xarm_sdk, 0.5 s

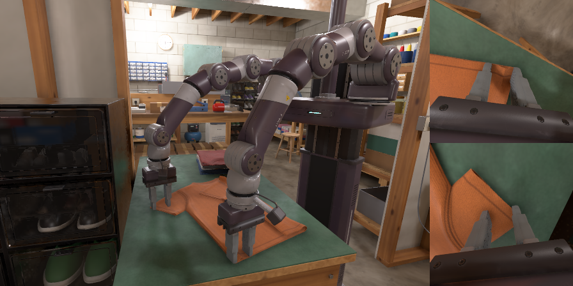R 587 -175 815, -1 -1 -100, 99 -13 0, 36. L 541 142 815, 0 0 -100, 99 -12 0, 34. Base. Camera 873 465 1178, -60 -77 -23, -79 61 2
right.set_servo_cartesian([587.2, -174.6, 815.0, -179.7, 0.4, 82.6])
right.set_gripper_position(325)
left.set_servo_cartesian([541.1, 142.3, 814.8, -179.7, -0.1, 83.2])
left.set_gripper_position(303)
base.move(0.0, 0.0, 0.0)

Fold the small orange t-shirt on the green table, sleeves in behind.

right.set_servo_cartesian([586.2, -174.5, 811.1, -179.6, 0.4, 82.6])
left.set_servo_cartesian([540.9, 142.3, 810.4, -179.7, -0.1, 83.2])
base.move(-0.1, 0.0, 0.0)
